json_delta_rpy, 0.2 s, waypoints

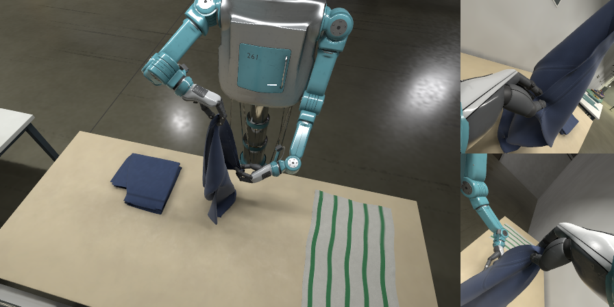R 450 -98 1347, 4 26 -97, 15 95 26, 0, tips 16 45 121, 16 58 125, 4 57 124. L 419 -22 1044, -26 -93 -24, -96 27 0, 0, tips 18 -43 122, 24 -56 125, 4 -51 123. Base. Camera 1018 78 1951, -59 -13 -80, -23 97 1

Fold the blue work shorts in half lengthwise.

{"right": {"position": {"x": -0.2, "y": 0.0, "z": 0.7}, "thumb": {"thumb_x": 2.0, "thumb_y": 21.0, "thumb_z": -10.6}, "index": {"index_x": 3.2, "index_y": -20.1, "index_z": -8.9}, "middle": {"middle_x": 0.5, "middle_y": -8.5, "middle_z": -4.4}}, "left": {"position": {"x": -0.1, "y": 0.0, "z": 0.1}, "thumb": {"thumb_x": 1.0, "thumb_y": -24.6, "thumb_z": -12.6}, "index": {"index_x": -4.9, "index_y": 20.2, "index_z": -9.5}, "middle": {"middle_x": 0.6, "middle_y": 5.8, "middle_z": -3.3}}, "base": {"forward": 0.0, "left": 0.1, "turn_left": 0.0}}
